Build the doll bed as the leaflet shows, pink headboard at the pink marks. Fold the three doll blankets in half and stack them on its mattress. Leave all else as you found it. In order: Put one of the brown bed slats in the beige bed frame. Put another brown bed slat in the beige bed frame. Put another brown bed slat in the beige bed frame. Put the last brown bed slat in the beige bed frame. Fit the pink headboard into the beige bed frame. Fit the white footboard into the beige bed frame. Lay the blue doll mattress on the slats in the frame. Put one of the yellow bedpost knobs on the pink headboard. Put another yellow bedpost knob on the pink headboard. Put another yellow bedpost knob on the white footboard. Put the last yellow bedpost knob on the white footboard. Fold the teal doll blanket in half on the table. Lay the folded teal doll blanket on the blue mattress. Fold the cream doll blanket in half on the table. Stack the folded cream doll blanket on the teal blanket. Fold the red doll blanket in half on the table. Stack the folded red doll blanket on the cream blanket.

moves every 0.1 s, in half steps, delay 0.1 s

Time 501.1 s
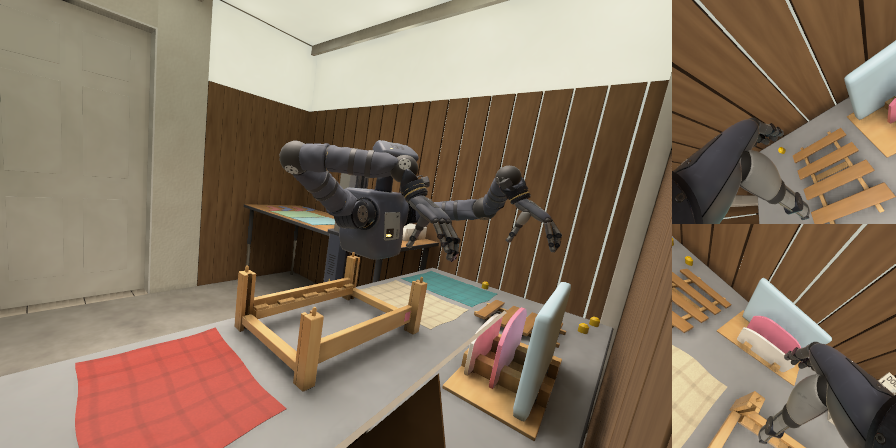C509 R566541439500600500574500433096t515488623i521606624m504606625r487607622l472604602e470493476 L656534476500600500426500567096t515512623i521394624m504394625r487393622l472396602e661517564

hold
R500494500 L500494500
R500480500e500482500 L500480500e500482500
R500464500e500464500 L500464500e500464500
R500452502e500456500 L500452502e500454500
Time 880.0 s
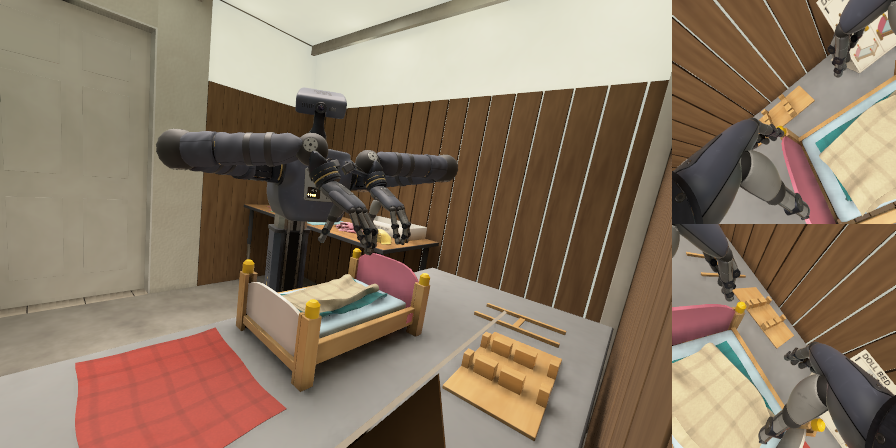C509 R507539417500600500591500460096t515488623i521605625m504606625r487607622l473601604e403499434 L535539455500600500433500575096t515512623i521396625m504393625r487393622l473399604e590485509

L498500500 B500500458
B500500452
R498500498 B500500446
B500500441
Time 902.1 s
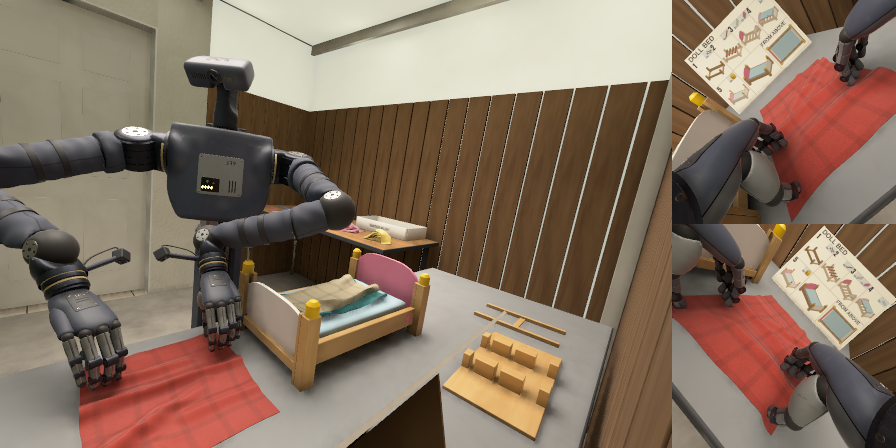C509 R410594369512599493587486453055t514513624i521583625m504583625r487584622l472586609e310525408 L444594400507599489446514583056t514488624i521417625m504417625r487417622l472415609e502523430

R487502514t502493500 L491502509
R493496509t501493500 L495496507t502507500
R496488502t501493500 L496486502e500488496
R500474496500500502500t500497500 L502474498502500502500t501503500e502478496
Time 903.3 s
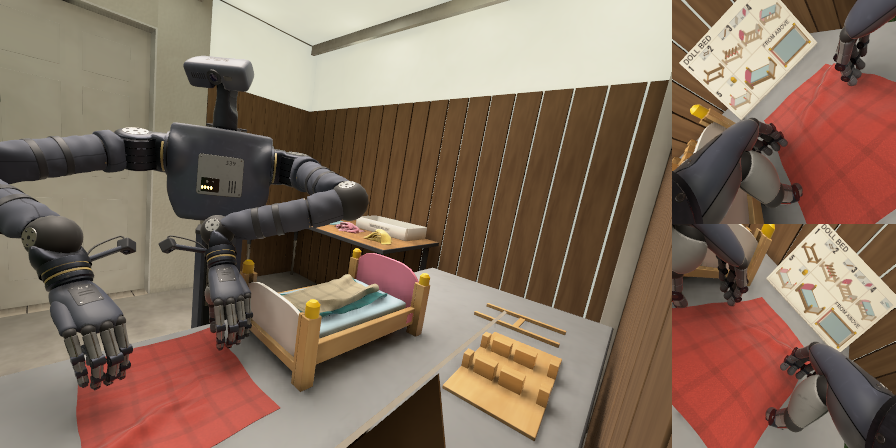C509 R418588360507600497588493452058t515509624i521583625m504583625r487584622l472586609e322522399 L452588390504600494445507583059t515490624i521417625m504417625r487417622l472415609e511516433

R534498462500500504500 L534500464504500504500
R531500468 L531500468
R525500475500500502500 L525500475502500502500
R516500482500500502500 L516498484
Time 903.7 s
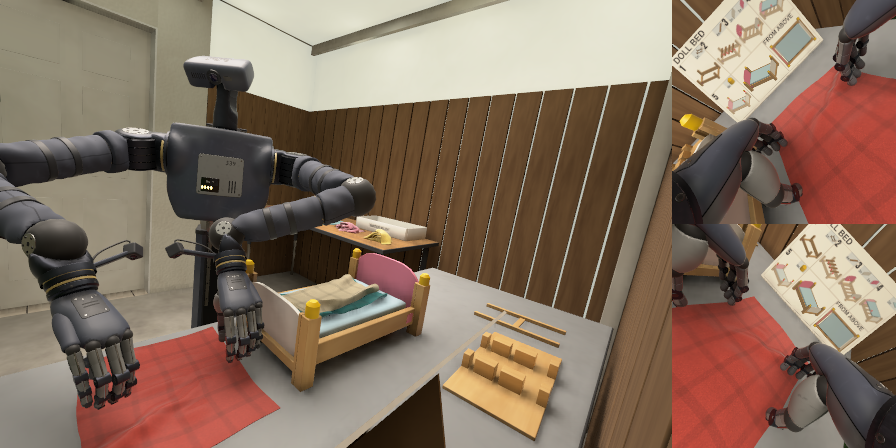C509 R425588352504600498588495452058t515510624i521583625m504583625r487584622l472586609e331522395 L459588383502600497445504584059t515490624i521417625m504417625r487417622l472415609e515513435

R511498489 L509498489
R503500494
R502500498
hold
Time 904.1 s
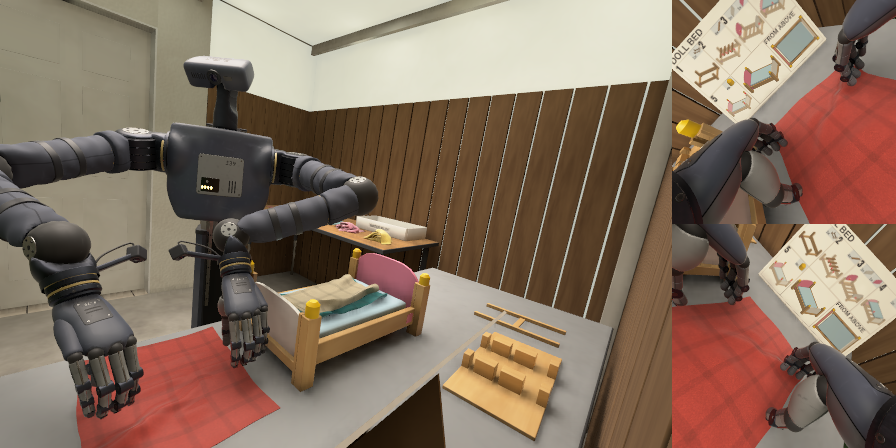C509 R427588350503600498588496452058t515510624i521583625m504583625r487584622l472586609e333522395 L461588381502600497445504584059t515490624i521417625m504417625r487417622l472415609e515513436

hold
R498502500500504500500 L502504502
R496506498500506502500 L500508502
R494512497500510502500 L500512504502498500500
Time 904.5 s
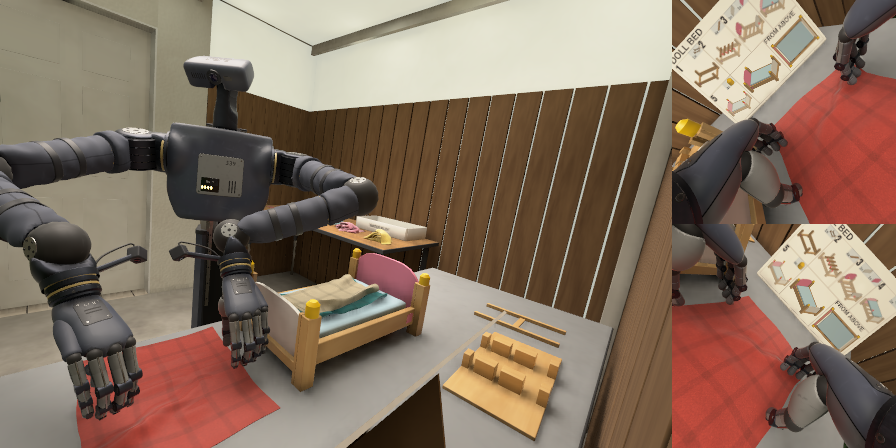C509 R426588350503600498587496450058t515510624i521583625m504583625r487584622l472586609e333522395 L461589381502600497445504584059t515490624i521417625m504417625r487417622l472415609e515513436

R493516495502514500500 L500514504
R491518495502516500500 L501518506500498502500
R489518493500518502500 L499518506
R489516495500516502500 L499518506
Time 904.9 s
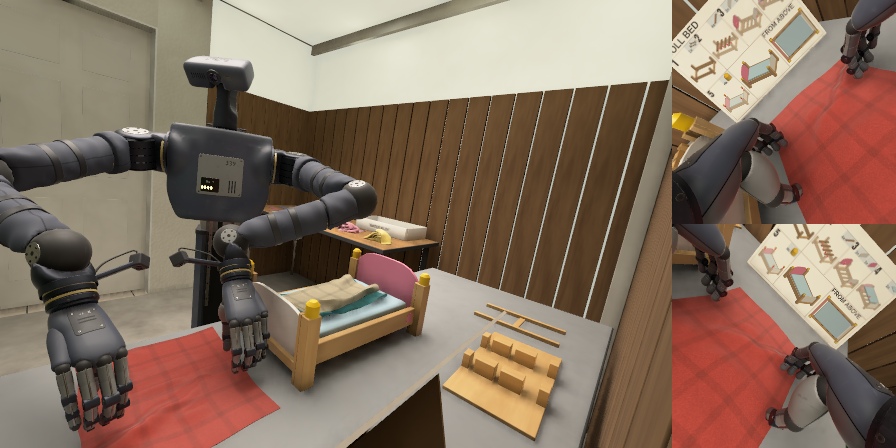C509 R424592349502600499580498440058t515510624i521583625m504583625r487584622l472586609e333524395 L461592382501600498444503583059t515490624i521417625m504417625r487417622l472415609e515516436

R494514497500512500500 L500514504502500500500
R494510497500510500500e500500500 L500510502
R496508498 L500506502
R500506498 L500506502
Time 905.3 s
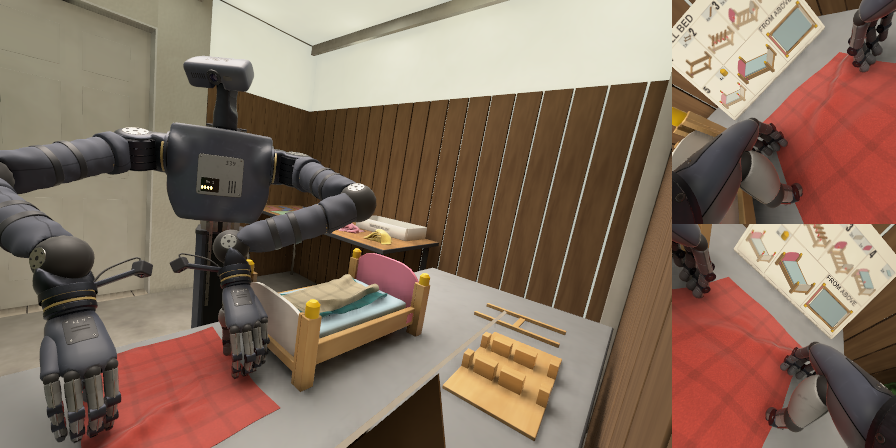C509 R423594348502600499576498434058t515510624i521583625m504583625r487584622l472586609e333525396 L461595383501600499444502583059t515490624i521417625m504417625r487417622l472415609e515517436

R500508500 L500508502
R500506500 L500506500
R500506500 L500506500500498500500
R500506500500502500500t500501500
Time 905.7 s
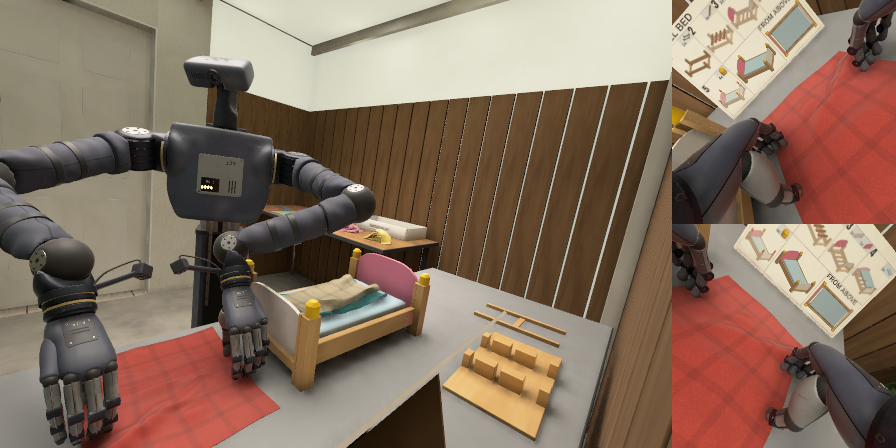C509 R423595348502600499576498435059t515509624i521583625m504583625r487584622l472586609e333525396 L461595383501600498444502583059t515490624i521417625m504417625r487417622l472415609e515518436

hold
Rt501501501
Lt500499500
Rt501505501i500496500m500496500r500496500l500496500 Lt500495500i500505500m500504500r500504500l500503500
R500506498t501512500i500488500m500488500r500488500l500488500 L502506498t500487500i500512500m500512500r500512500l500511500
R504506496t501511500i500488500m500488500r500488500l500488500 L504506496i500512500m500512500r500512500l500511500e500494498
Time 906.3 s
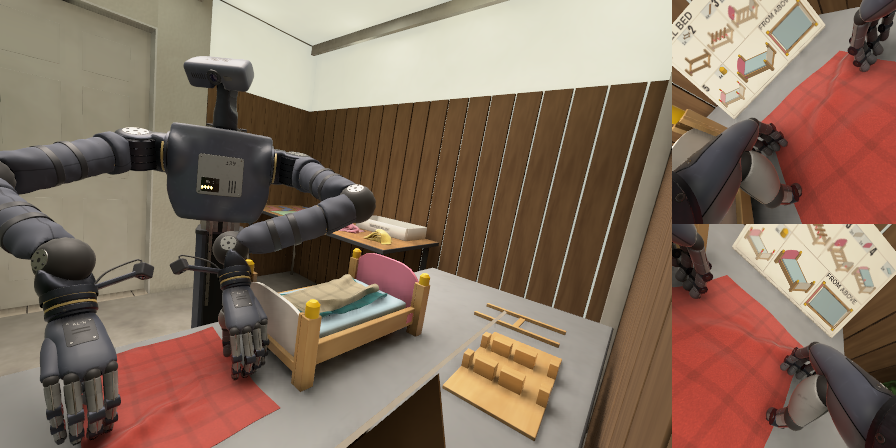C509 R423595348502600499575498434055t514510625i521581626m504581625r487581622l472583609e334525396 L461595383501600499443502582056t514490624i521420625m504419625r487419622l472417610e515518436

R505506493t501498500i500488500m500488500r500487500l500489500 L505506493t501499500i500512500m500512500r500513499l500510500
R507508491498500498500t501505499i500498499m500500499r500495499l501495500 L509506491498500498500t501495500i500501500m500501500r500504499
R507508493t501516498i500495499m500499499r500497500l501497500 L509506491t502485498i500504499m500501499r500503500l500504500
R506506495t500501500i500499500m500499500r500497500l500496500 L507506491498500498500t502473496i500507498m500502499l500503500
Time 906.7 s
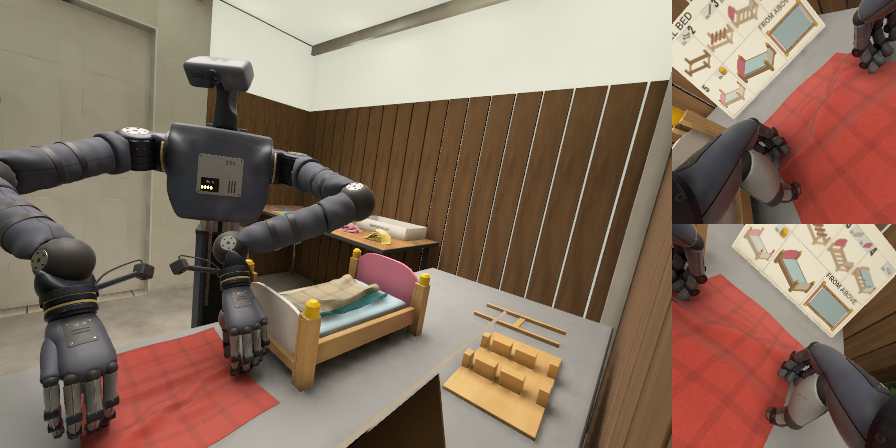C509 R424595347502600499575498434046t514509625i521569625m504570625r487568622l472570609e335526395 L461595382501600498444502583044t514489624i521431625m504429625r487432621l472429610e515517436

R505506493t501509500i500494500m500495500r500495500l500494500 L507506491t502471495i500509498m500505499
R507506491498500498500t501503500i500499501m500498501r500499500l500499500 L505506491498500498500t502480495i500509498m500506499r500504500l501504500
R505506493t501509499i500499500m500501500r500498500l500499500 L505504493498500498500t501488497i500508499m500507499r500506500l501506500
R505506493498498496500t501520498i500496499m500499500l500499500 L505502493498500498500i500507499m500506499r500507500l500506500
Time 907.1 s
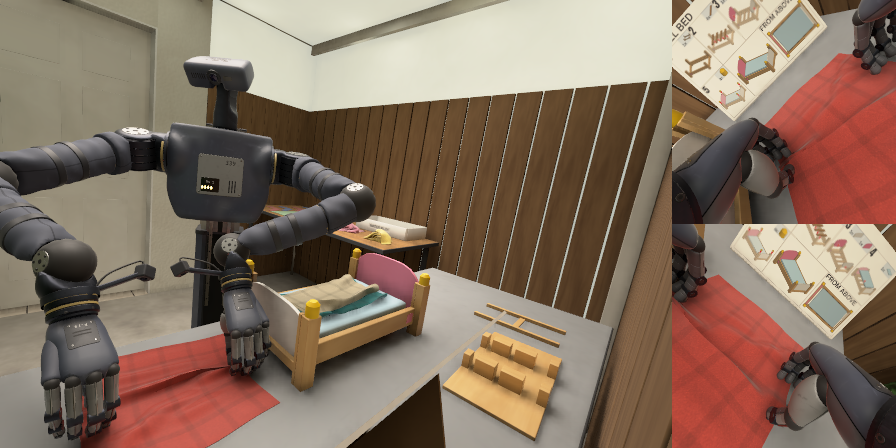C509 R425595346502600498575497434041t515510625i521565625m504567625r487565622l472567609e336526395 L462596381502600497444504582008t517460620i521441623m504435624r487435622l472433610e515517436

R505506493t501509499i500497499r500497500l500497500 L503502494498500498500t500495499i500506499m500505500r500505500l500505500
R505506493498500496500t501516498i500493498m500495499r500496500l500495500 L503502494498500498500t500497500m500504500r500505500l500505500
R507506495496500496500t500506500i500501501m499500500r500499500l500499500 L505502493498500498500t499501501i500503500m500502501r500504500
R507506495496500496500t501516498i500498499m500499499r500499500l500499500 L505502493498500498500t499503502i500502500r500504500l500504499
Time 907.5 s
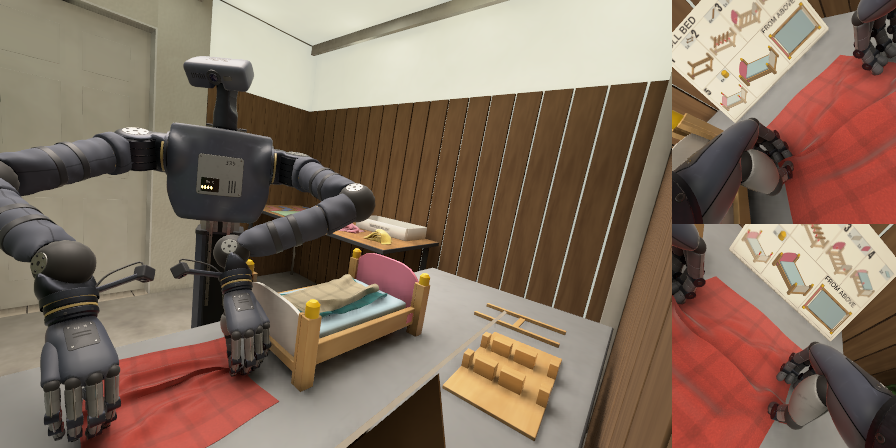C509 R426595345504600497575495434029t515518624i521560624m504565625r487561622l472563609e336526395 L463596380503600495444506582003t517460620i521443624m504441623r487442622l472440610e514517436

R507508493498500496500t500508499i500501500m500499500r500499500 L505502493498500498500t499504502i500502500
R505508493498500496500t502517497i500495499m500496500r500497500l500498500 L503504494498500498500t499504502r500503500l500503500
Rt501508499i500500501m500500501r500499500l500499500 Lt499504502m500500501
R502508496498500498500t502516497i500496499m500498499r500499500l500499500 Lt499504501i500501500
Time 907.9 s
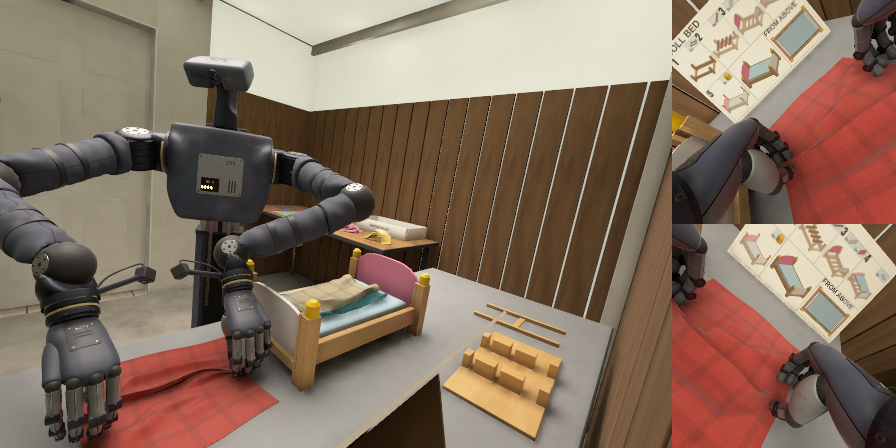C509 R427595345505600495575493434021t515524624i521558624m504563625r487560622l472562609e336527395 L464595379505600493444508582006t516463622i521443625m504441624r487446622l472444609e514517436

Rt500505500i500502501m500499500r500501500 Lt499504501l500501500
Rt501512498i500498499m500497499r500498500l500498500 Lm500501500r500501500l500501500
R502506498t501513497i500496499m500496499 Lt499504501
Rt501510498i500497499m500497500r500497500l500497500 Li500501500
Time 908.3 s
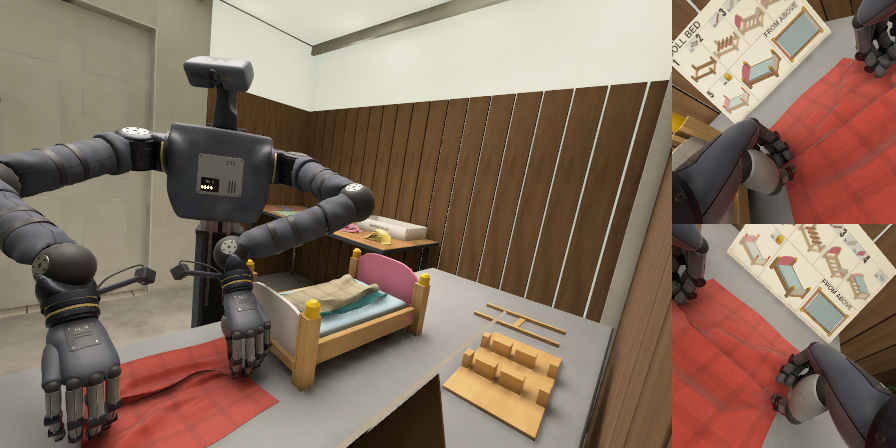C509 R427595345506600495575492434014t515530623i521558624m504561624r487559622l472561609e336527395 L464595379505600493444508582007t516464623i521443625m504442625r487447622l472445609e514517436

Rt500503500i500499501r500497500
Rt500498501i500501501r500497500l501497500
Rt500497501
Rr500498500l500498500
Rt500496502i500501501m500500501
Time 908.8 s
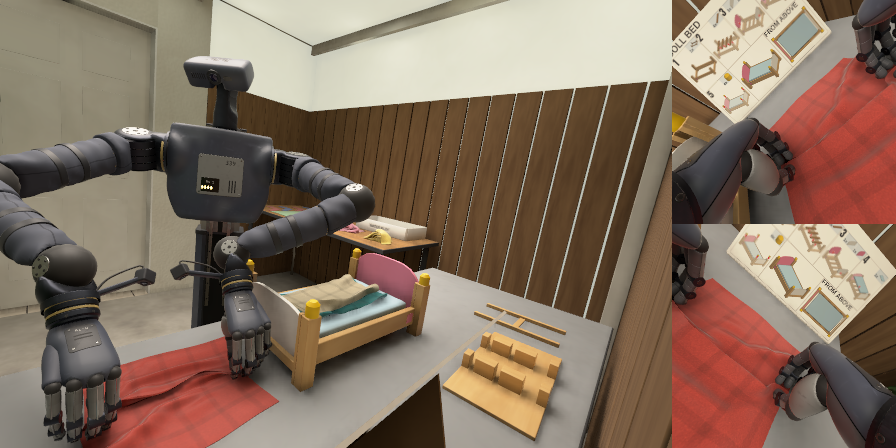C509 R427595344506600494575492434008t516535623i521557625m504559625r487554622l472556609e336527395 L464595379505600493444508582007t516464623i521443625m504442625r487447622l472445609e514517436

Rt500497501l500499500 Lt499503501
R500504500502500504500t500503500i500497500m500498500r500499500l500499500 L500504502504500502500t499497500i499504499m500502500
R498504502507500507500t501511497i499492497m500495498r500498500l500498500 L500504500507500505500t500491498i499507498m500503499
R498504500509500509500t501513496i499491497m500494498 L500504500509500507500t501487496i499510497m500505498r500501500l500501500
R500502500507500509500t501512496i499492498r500498500l500498500 L500502500511500507500t501487495i500510496m500505498r500502500l500502500
R500500500505500506500i500492498m500497500 Lt501489496i500510497
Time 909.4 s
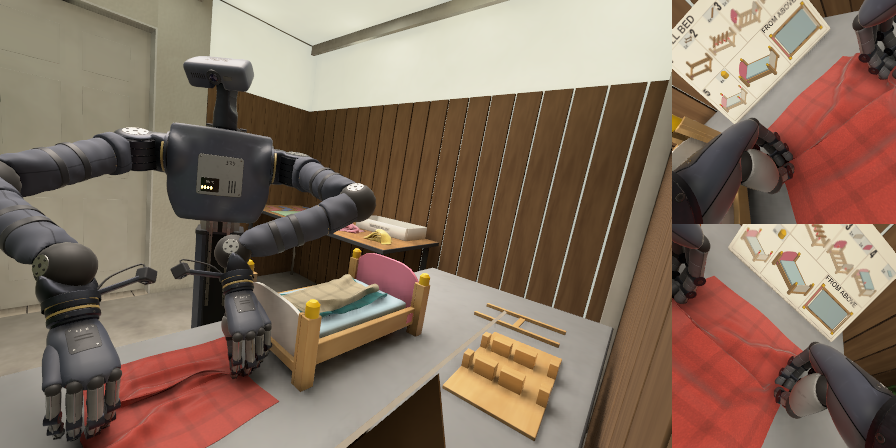C509 R427596345501600499575499434000t515539622i520554624m504554623r487552622l472554609e339526394 L464595379501600498443502582000t516459622i521445625m504446624r487448622l472446609e515517436

Rt502512496m500497500r500498500l500498500 Ll500502500
Ri500491497r500498500l500498500 Lr500501500
R500502500t501513495m500497499r500498500l500498500 L500504502t501490496i499511496m501503499r500502500l500502500
Ri499490496r500498500l501498500 Lm501504499
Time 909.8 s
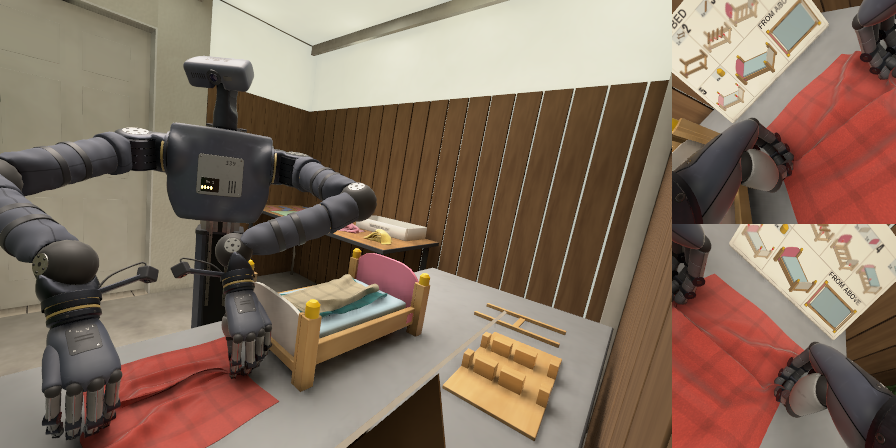C509 R427595345500600501575501434000t516540622i521553625m504552624r487550622l472552610e339525394 L464595379500600500443500582000t516457621i522445625m504446624r487450622l472448609e515517436

Rm501497499 L500504502502502502500
Ri499490496 Li498511496
hold
Rm500497499 L500504504500500500500
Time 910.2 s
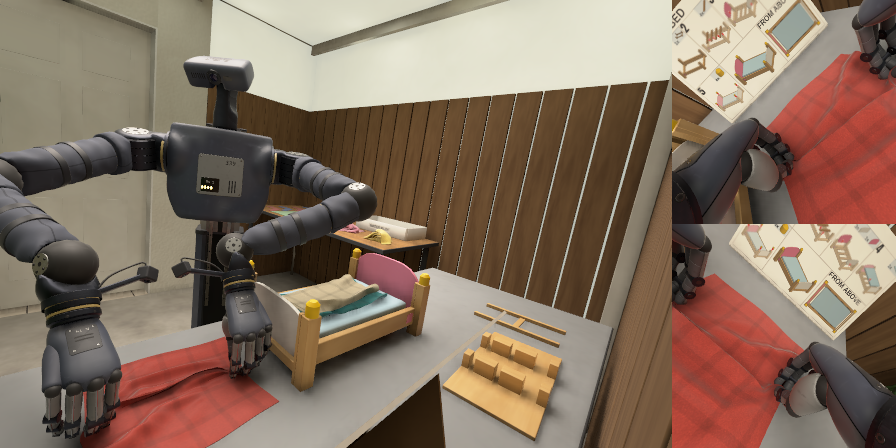C509 R427595345500600500575501434000t515540622i521553625m505552624r487548622l473550610e339525394 L464595378499600500444499583000t516457621i522446626m504447624r487451622l472449609e515517437

Lt501491497r500501500
Rl500499500
Rt501514495 Lm500504499l501501500
Rr500499500 Lt501491497i499512496
hold
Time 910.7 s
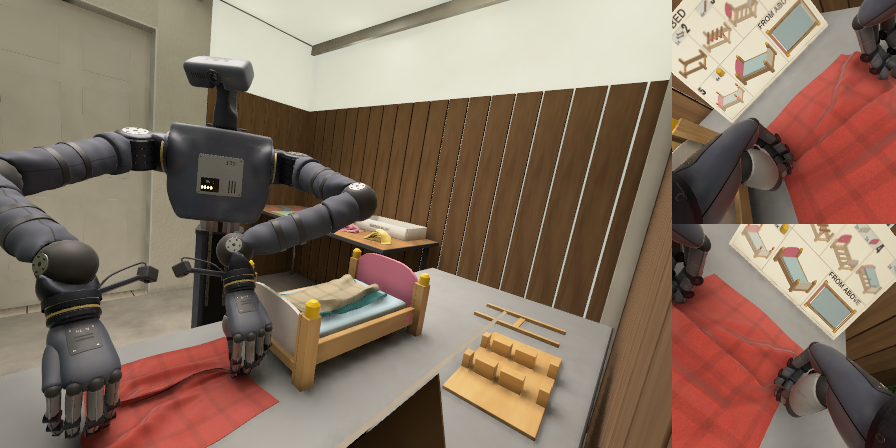C509 R427595345500600500575501434000t516540623i522553625m504551624r487548622l473549610e339525394 L464595379499600500444500583000t516456621i521446626m504448625r487452622l473450609e516517437

Ri499489496 Lt501490496r500501500l500501500
L500506502i499513495m500505498
hold
Rm500496499 L500504502t500490496
R500500500
L500502502
R500498500i498489496 L500500504t500489496
R500496500t501515495 L500500504
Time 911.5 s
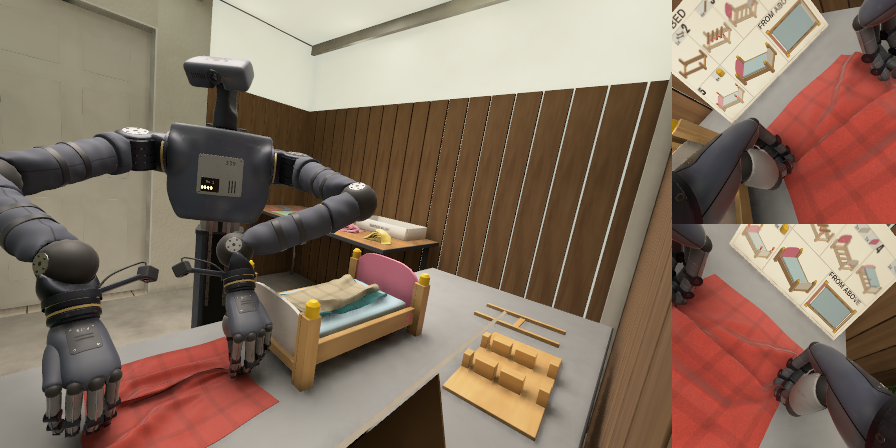C509 R427595345500600501575501434000t515540623i522552626m504551625r487547622l473549610e339525394 L464595378499600500444500583000t517455622i522448626m504449625r487453622l472451610e516516437

R500494498 L500500502
R502492498m500496498 L500496502m500505498
R502492500t502516494i498488495 L500494502
R500488502 L500490500i498511496
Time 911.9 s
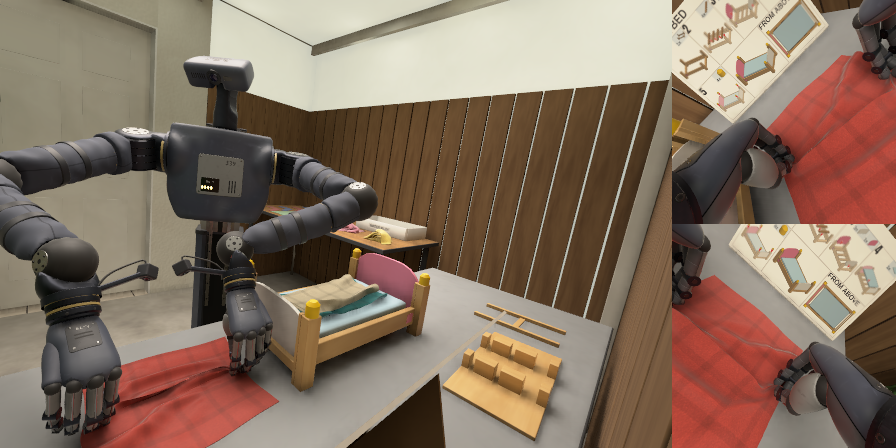C509 R427594345499600501575501434000t515540623i522553626m504551625r487547622l473549610e338525394 L464594379499600500444499583000t515454621i522448626m504450624r487453622l472451610e516516437

R500484500 L500484500i498511496
R500482500i499487495 L498480500e502482498
R500482500 L498480500t503490496i498512495
R500480500 L500482500
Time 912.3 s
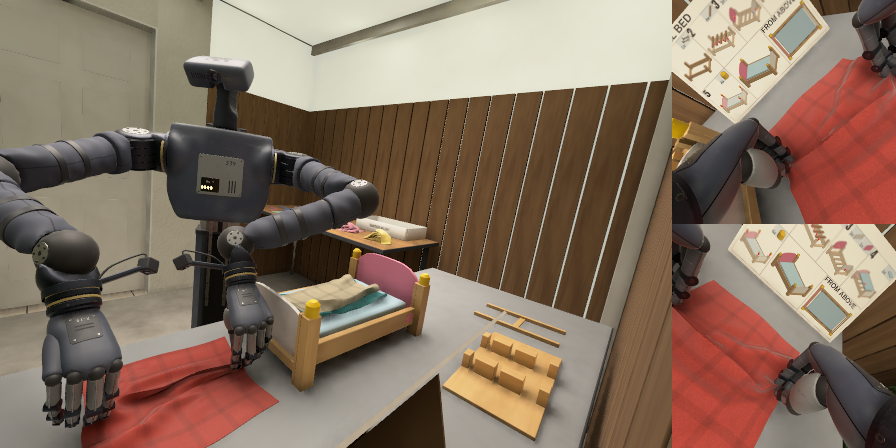C509 R427591345500600500575501434000t515540623i520553626m504551625r487547622l473549610e338523394 L464591379499600500444499583000t514454622i521449626m504451624r487453622l472451610e516513437

R500480500 L500482500
R500484500 L500484500
R500488500 L500488500
L500492500
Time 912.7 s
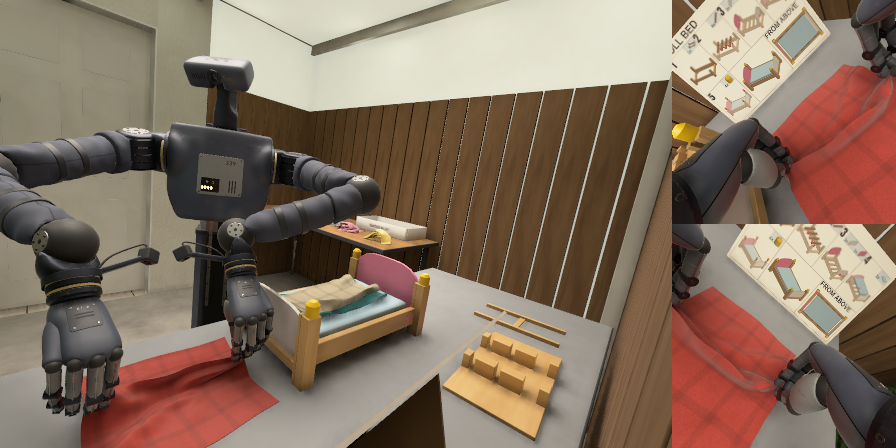C509 R427587345500600500575501434000t515540623i520553626m504551625r487547622l473549610e337522393 L464587379499600501444499583000t514455622i520449626m504451624r487453622l472451610e517512437

R500498498
hold
R500500500
hold
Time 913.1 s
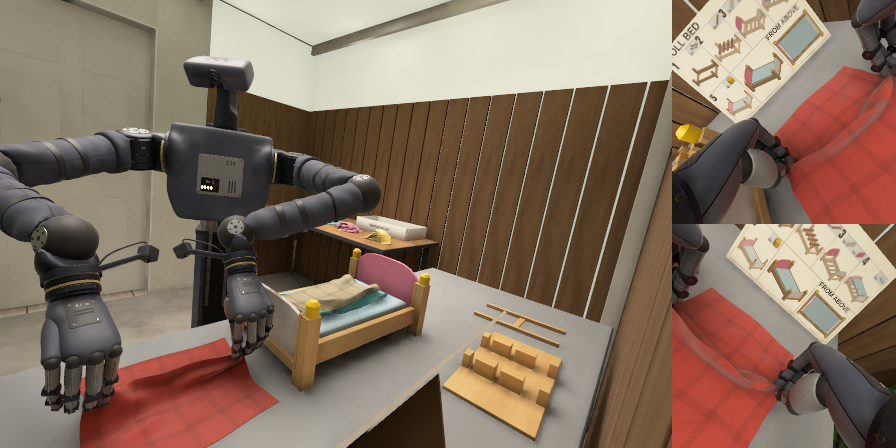C509 R427586345500600501575501434000t515540623i520553626m504551625r487547622l473549610e337521393 L464586379499600501444499583000t514455622i520449626m504451624r487453622l472451610e517511437

hold
R500492500t502515494 L500492500t503490496i500511496
R500484500i500488495e500484496 L500484500
R500470500t502514495 L500472500t503491497
R500460500500498500500i499488496 L500462502
R500452502 L500452502
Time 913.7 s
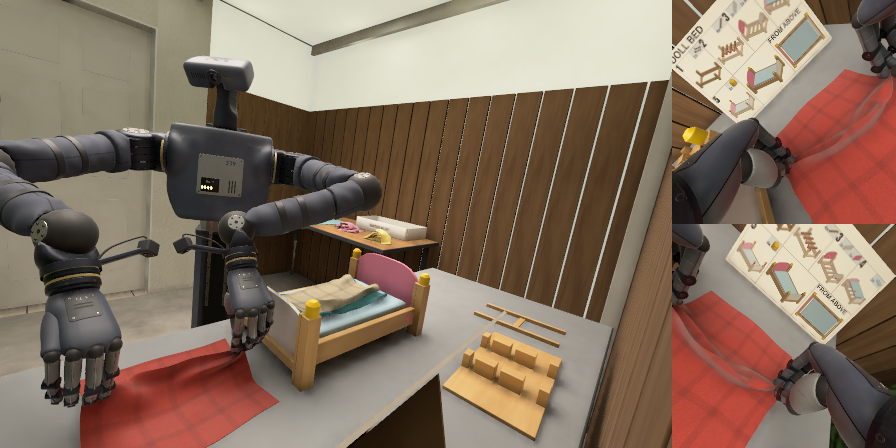C509 R427582345500600501575501434000t515540623i522552626m504551625r487547622l473549610e336518393 L464582379499600500444499583000t514455622i522450626m504451624r487453622l472451610e518509437

R500446500500498500500 L500446500m501503499e502464500
R500444500 L500444500
R498444500 L500444500
R498444500500498500500 L500444502500502498500
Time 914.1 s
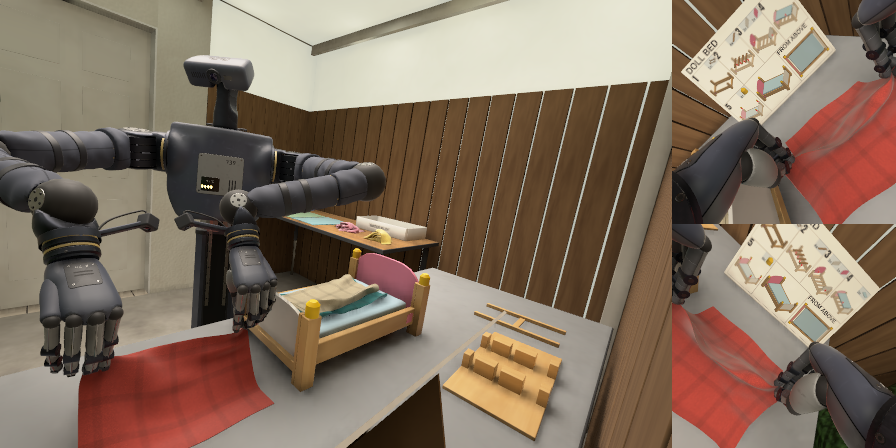C509 R427570345500600500576501435000t514539624i520552626m504550625r487547622l473549610e335512392 L464570379499600500444499583000t514455622i522450626m504452624r487453622l472451610e519501438

R500442500 L500444502
R498444502 L500442500500502500500
R498444502 L502444500e505466507
R496444504500502500500e492472501 L500444502500504500500e503462508
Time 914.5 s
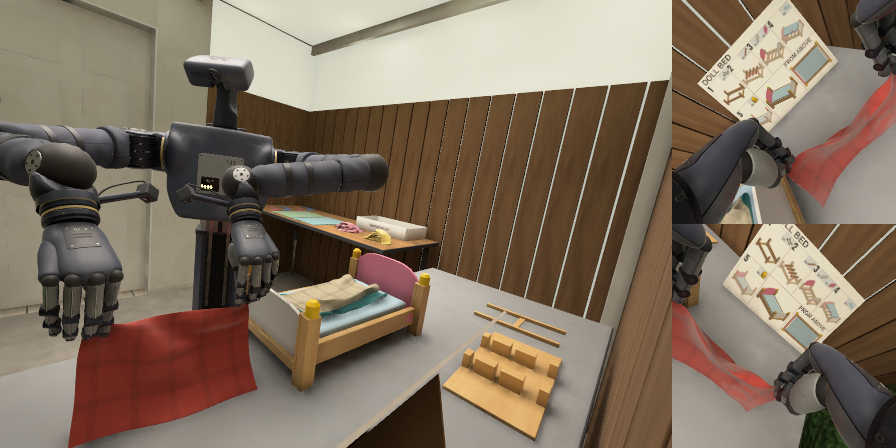C509 R426558345500600500577500436000t514539624i520552626m504550625r487547622l473549610e334508392 L464557379500600500445500584000t514455622i522450626m504452624r487453622l472451610e521495439

R495444509500504500500e492466501 L500444502500506500500
R493444511500504500500 L498444502500506500500
R491446511500504500500 L498446502500508500500
R491446513500506500500 L500446502500508500500
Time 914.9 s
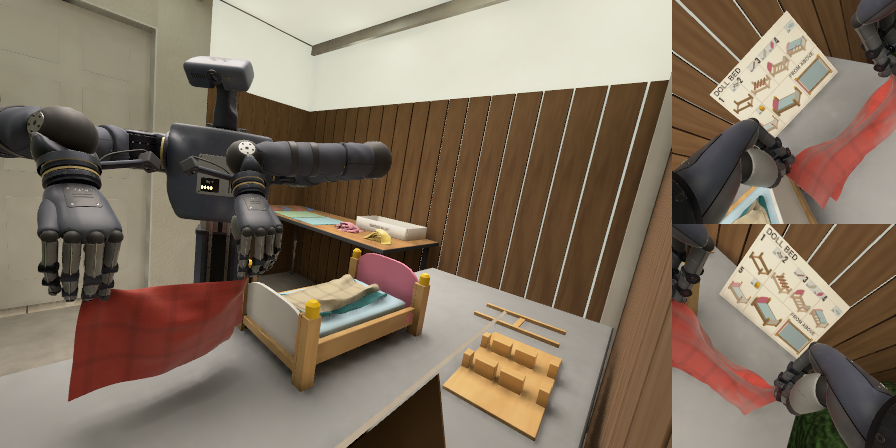C509 R425545347500600500575500434000t514539624i520552626m504550625r487547622l473549610e332501393 L464545380500600500449500586000t514455622i522450626m504452624r487453622l472451610e522488441

R491446513500506500500 L500446502500508500500
R492446515500506500500 L498446504500510500500
R490446515500506500500 L498446504500510500500
R490446517500508500500 L500448504500510500500
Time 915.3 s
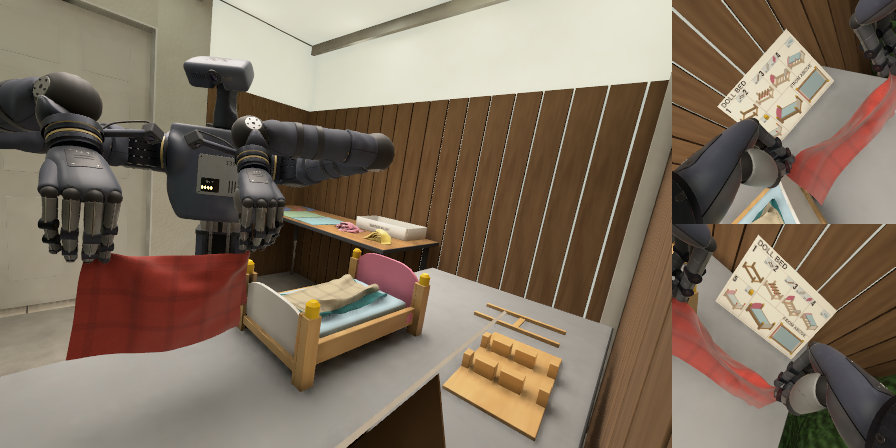C509 R423534350500600500572500430000t514539624i520552626m504550625r487547622l473549610e330496394 L464534380500600500455500589000t514455622i522450626m504452624r487453622l472451610e523483444

R490448519502508500500 L503450506500510500500e506472515
R495454527502510500500 L503452510500512500500
R498458536500512500500 L506458515500514500500
R499466544500512502500e495472507 L510466521500514500500
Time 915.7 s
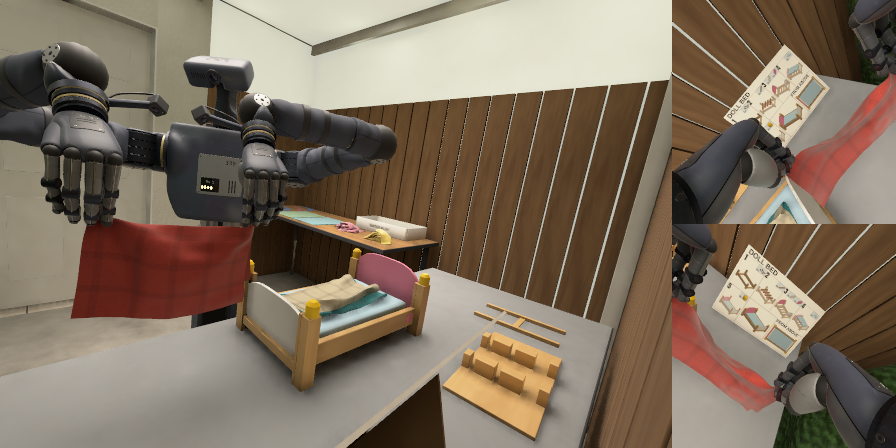C509 R421523355501600500567500425000t514539624i520552626m504550625r487547622l473549610e328491395 L464523382500600500463500593000t514455622i522450626m504452624r487453622l472451610e525479448

R501472548500514502500 L513474525500516500500
R504482552500514500500 L513482529502516500500
R504486554500514500500 L515486528500516500500
R504490556500516500500 L515490528500516500500
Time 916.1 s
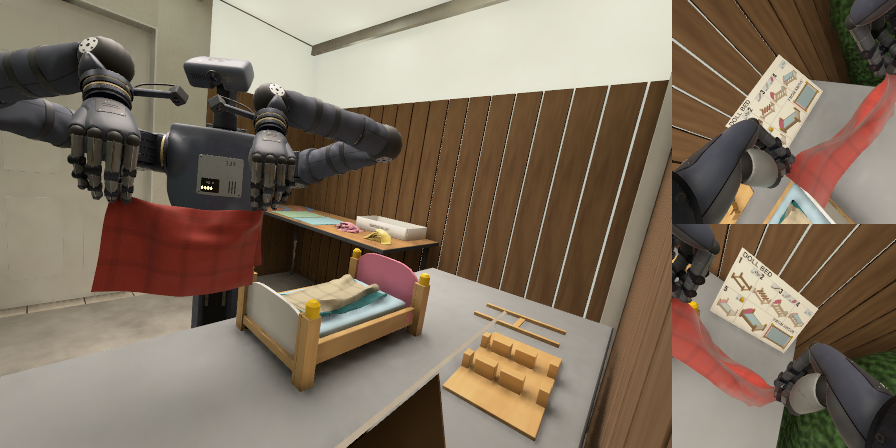C509 R422518366500600500559500419000t514539624i520552626m504550625r487547622l473549610e328486396 L467517388500600500474500597000t514455622i522450626m504452624r487453622l472451610e531479454

R506490556500516500500 L515490528500516500500
R506490556502514500500 L515490528500518500500
R506490556502514502500 L516492530502518500500
R504490556500514502500e520472500 L516492530502516502500
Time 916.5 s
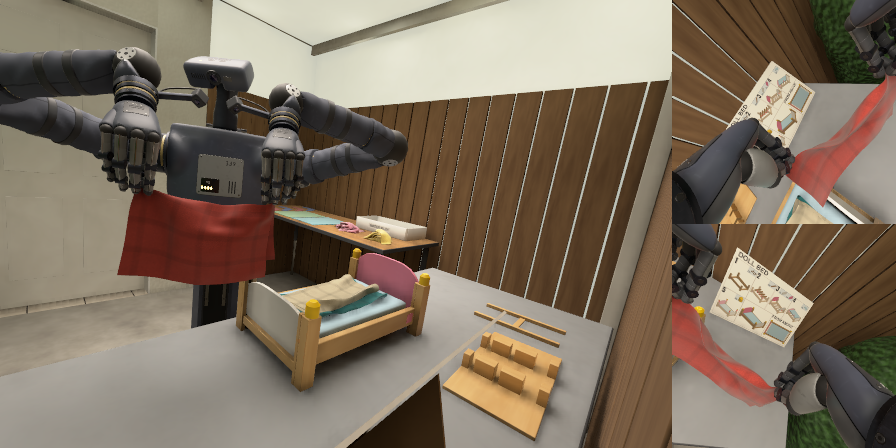C509 R423515378501600500549500413000t514539624i520552626m504550625r487547622l473549610e331483395 L470515394500600500487500599000t514455622i522450626m504452624r487453622l472451610e536480462

R504492554500514500500e520470502 L515490528500516502500
R505492548500514500500 L513492525500514500500
R505494540500512502500 L510494521500512500500
R503494528 L508494513500508500500
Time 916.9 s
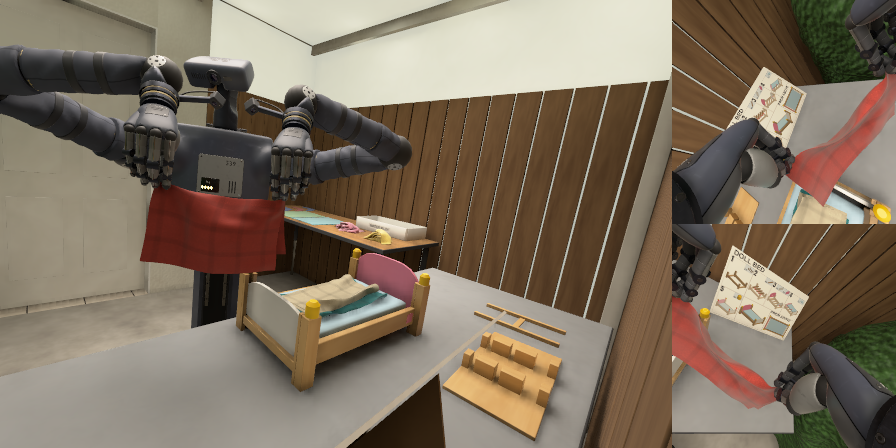C509 R424513389500600499539499408000t514539624i520552626m504550625r487547622l473549610e336477395 L473514400500600500498500600000t514455622i522450626m504452624r487453622l472451610e540482469

R502498518502504500500 L505498509502504500500
R501498508 L502498504502502500500
hold
hold
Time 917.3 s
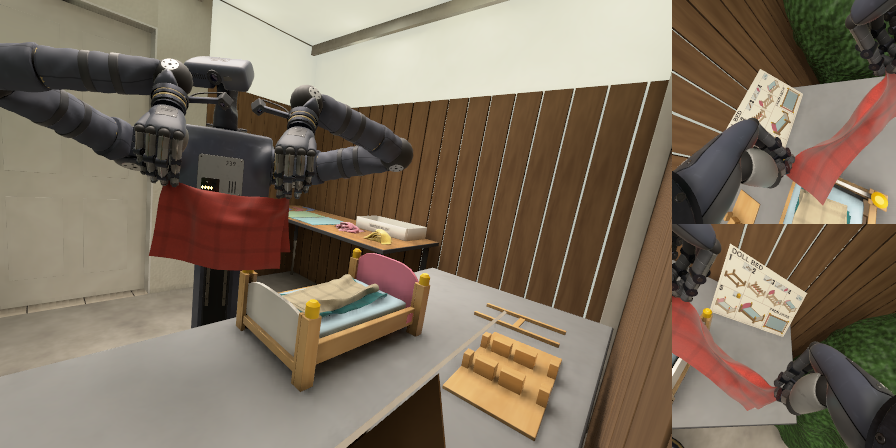C509 R424513393500600500536500407000t514539624i520552626m504550625r487547622l473549610e337476395 L474513402500600500501500600000t514455622i522449626m504452624r487453622l472451610e541482470

hold
hold
hold
hold
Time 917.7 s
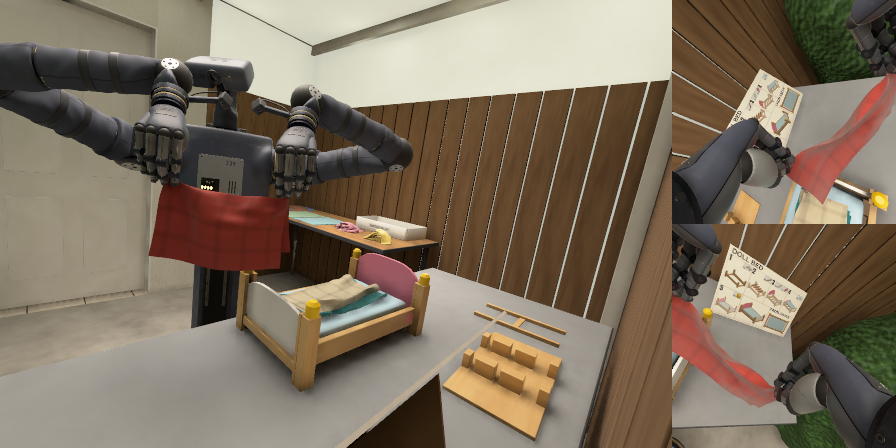C509 R424513392500600500536500407000t514539624i520552626m504550625r487547622l473549610e337476395 L474513402500600500501500600000t514455622i522449626m504452624r487453622l472451610e541482470

hold
hold
hold
hold
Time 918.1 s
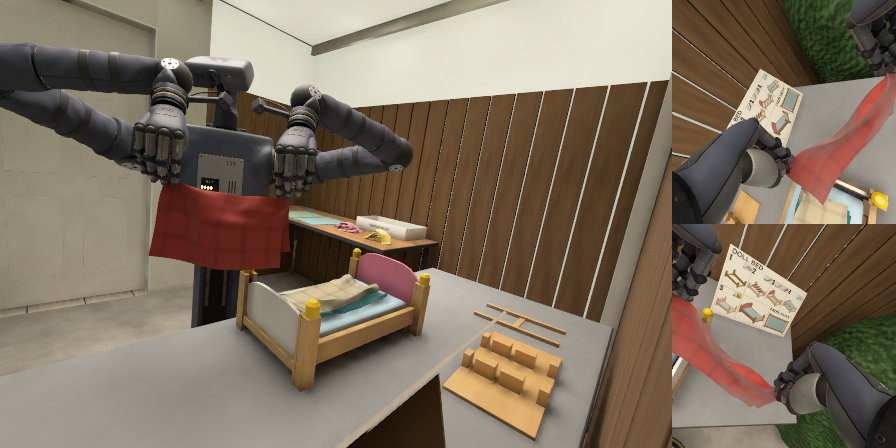C509 R424513392500600500536500407000t514539624i520552626m504550625r487547622l473549610e337476395 L474513402500600501501499600000t514455622i522449626m504452624r487453622l472451610e541482470

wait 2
B500500503
B499500511
B498500525
L502500504498500500500 B497500539
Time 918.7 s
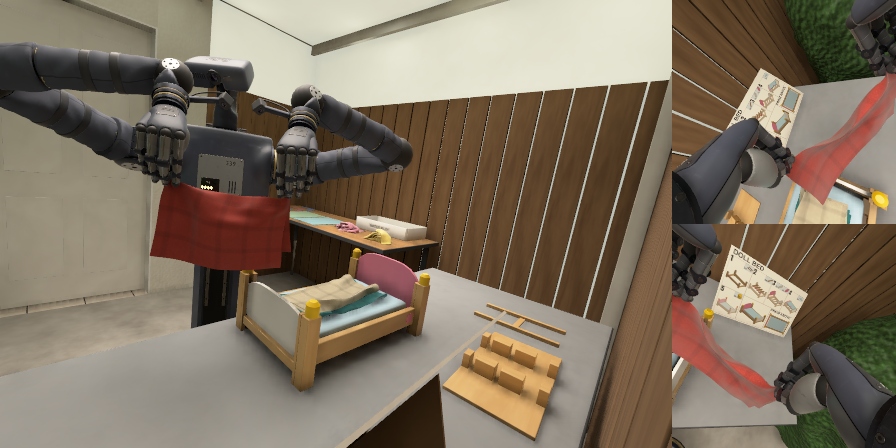C509 R426513393500600500538500408000t514539624i520552626m504550625r487547622l473549610e341476393 L476513403500600501499499600000t514455622i522449626m504452624r487453622l472451610e542482475

B496500552
B496500561
R502500502 L502500502 B495500568
B494500572
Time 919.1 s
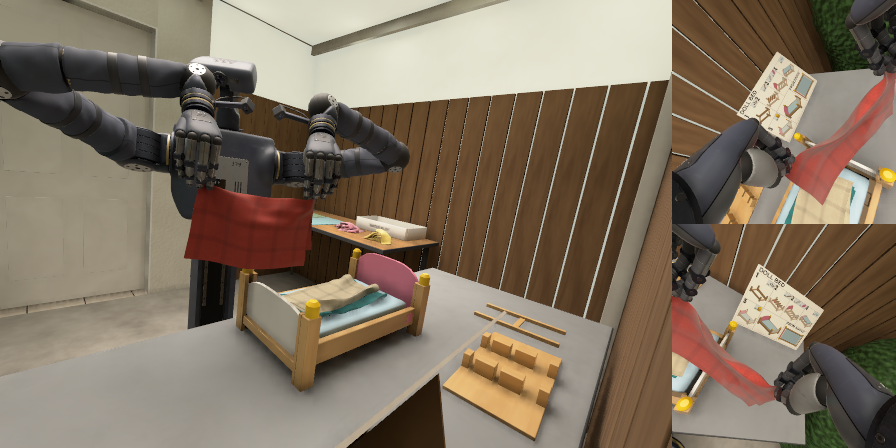C509 R444513399500600500553500415000t514539624i520552626m504550625r487547622l473549610e361476385 L491513417500600500482500598000t514455622i522450626m504452624r487453622l472451610e544482501

B494500574
B495500573
B495500569
R500500500 B495500562
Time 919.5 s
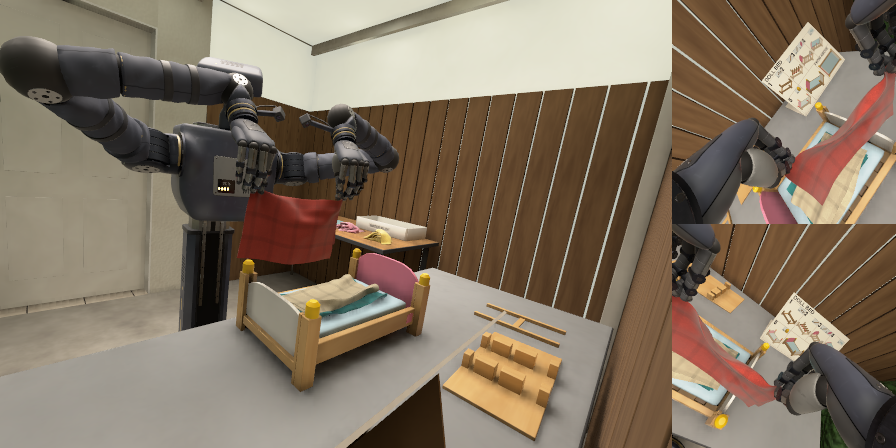C509 R465513412500600500570500429000t514539624i520552626m504550625r487547622l473549610e387476379 L508513440500600500461500592000t514455622i522450626m504452624r487453622l472451610e540482533

B496500554
B497500543
R498500498 B498500530
B499500515
